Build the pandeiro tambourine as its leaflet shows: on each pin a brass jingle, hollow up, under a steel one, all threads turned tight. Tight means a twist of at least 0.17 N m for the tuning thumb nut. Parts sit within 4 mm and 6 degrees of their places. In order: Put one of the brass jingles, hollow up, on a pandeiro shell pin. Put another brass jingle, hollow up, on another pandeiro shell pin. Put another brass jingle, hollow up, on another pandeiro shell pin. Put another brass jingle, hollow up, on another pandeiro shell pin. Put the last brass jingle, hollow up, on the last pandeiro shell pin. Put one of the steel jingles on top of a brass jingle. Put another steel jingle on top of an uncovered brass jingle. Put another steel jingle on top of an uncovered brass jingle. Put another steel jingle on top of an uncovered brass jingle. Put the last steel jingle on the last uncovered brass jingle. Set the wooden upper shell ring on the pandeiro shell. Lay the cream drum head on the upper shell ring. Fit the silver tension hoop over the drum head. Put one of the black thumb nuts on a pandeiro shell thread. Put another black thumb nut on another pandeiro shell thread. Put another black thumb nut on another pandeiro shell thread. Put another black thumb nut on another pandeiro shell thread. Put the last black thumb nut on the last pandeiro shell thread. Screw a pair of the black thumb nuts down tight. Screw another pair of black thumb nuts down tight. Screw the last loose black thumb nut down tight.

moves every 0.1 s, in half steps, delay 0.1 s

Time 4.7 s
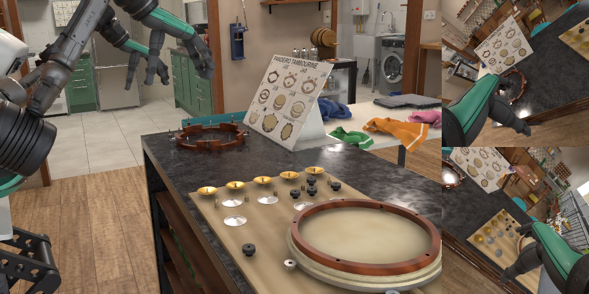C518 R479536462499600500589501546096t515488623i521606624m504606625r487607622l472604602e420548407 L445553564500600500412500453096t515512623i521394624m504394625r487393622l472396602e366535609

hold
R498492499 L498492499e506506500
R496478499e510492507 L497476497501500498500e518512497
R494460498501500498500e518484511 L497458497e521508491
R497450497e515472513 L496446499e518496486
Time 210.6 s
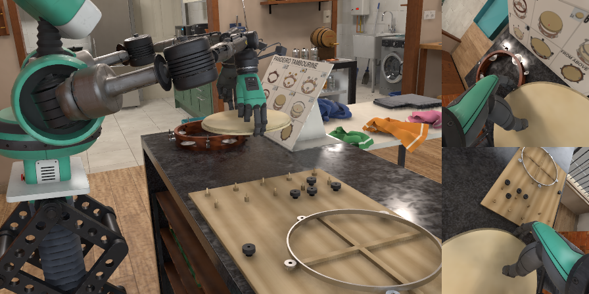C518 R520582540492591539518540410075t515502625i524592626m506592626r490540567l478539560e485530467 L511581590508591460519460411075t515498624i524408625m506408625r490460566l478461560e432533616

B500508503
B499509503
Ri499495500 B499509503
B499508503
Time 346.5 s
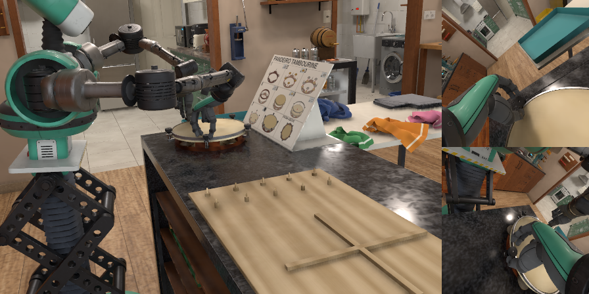C518 R483601583497600502422496562028t515525624i524569625m506568625r490540566l478540559e461548500 L464600650499600503533503406028t515475624i524431625m506432625r490460566l479460559e414527677

R500502500500502500500t501508498i499497499m500498499r500500498l501500498 L499502502500502500500t500494498i499502499m500503499r500500499l500500499
R500500500500514500500t501511496i499497498m500496497r500500497 L499500502500514500500t501490497i499504499m500503498r500500497l500500497
R500500500500530500500t501513497l501500497 L499500502500530500500t501485496i499507499m500507498
R500498500500556500500t500508499m500496499r500500497 L499498502500556500500t501490498m500504499r500500497
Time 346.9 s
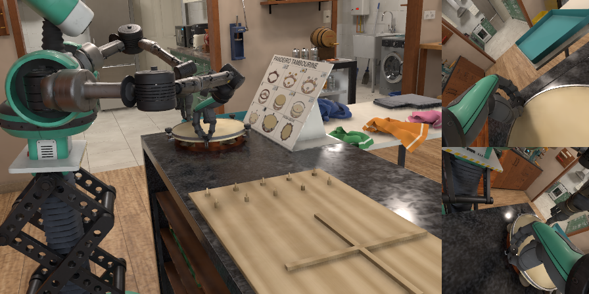C518 R483601583497600502427496568018t516531623i523563624m507565624r490540564l479540558e461548499 L464600650499600503526503404019t515470624i524435625m506437624r490460564l479460557e413527678

R500498500500584500500t500505499i500498500r500500497l500500498e475480425 L497498501500584500500t500490497r500500497l501500498e454492534
R500498500501600498500m499495499l500500498 L497500501500600500500t500490497i499507498m500503499l501499498
R500498500501602498500t501507498i499497500m499494498r500500497l500500498e468454434 L498500499498602499500t500489497r500500497l500499498
R502500501501594498500t502509498i499496499m499493498l500501498e475442459 L499500497498594499500r500500497l500500498e411530554
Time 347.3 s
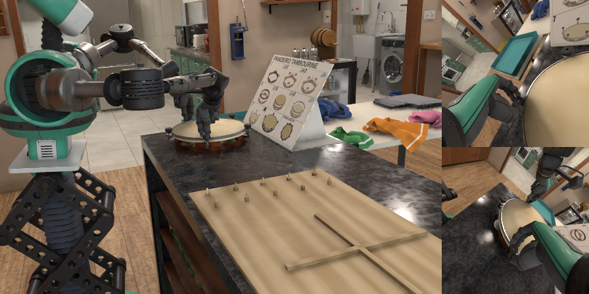C518 R483601583500600503480497598018t515532623i524563625m506565625r490540561l479540555e456544486 L464600650500600503465503406017t515468624i524434625m506438624r490460561l479460555e404526684

R502500501500580500500r500501497l500501498 L501498498499580497500t501488497i499508498m500505499l500500498e415548547
R500500500502572501500t502511497i499495499m500492498l500501498 L500498500501572498500r500499497l500499498
R501500498502572501500t501512497l500501498 L500500500500572500500
R501500498500574500500r499501499 L501500498498574499500t501490497i499507498m500504498l500499498
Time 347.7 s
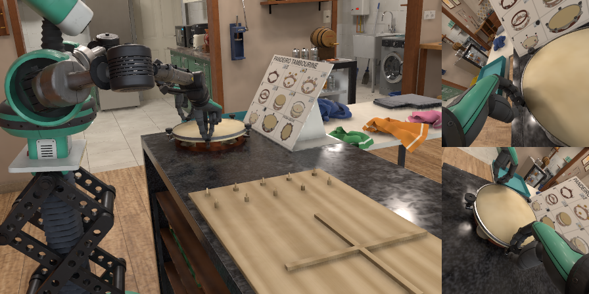C518 R483601583501600503538497592017t515532624i523563625m506564625r491541557l478541552e452533480 L464600650502600503418503443017t515468624i524435625m506438625r490459558l479459552e386534694

R500500500501576498500m500492497r499501499l500501499e513512514 L501498498498574499500t501492498i499506499m500503499r499499499
R502500501501580498500 L500498500498578499500t501490497i499507498
R502500501502586501500 L500500500500584500500t501489497m499504498r499498499
R500498500500588500500r500501499e528494566 L500500500500586500500t502488497i499508498
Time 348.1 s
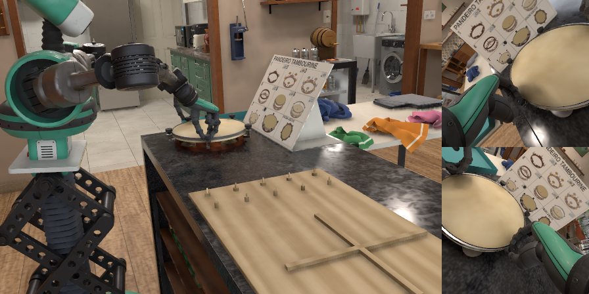C518 R483601583503600502582497557016t515532624i523562625m507565625r490542556l478542551e454533484 L464600650503600500400503496017t515469624i524435625m506438625r490458556l478458551e370542698

R499500502500588500500 L501500503498586499500
R499500502500586500500e524494584 L501500503498584499500
R499500502500586500500 L501500503500586500500
R499500502499588502500e514504553 L502500501500588500500e545492497
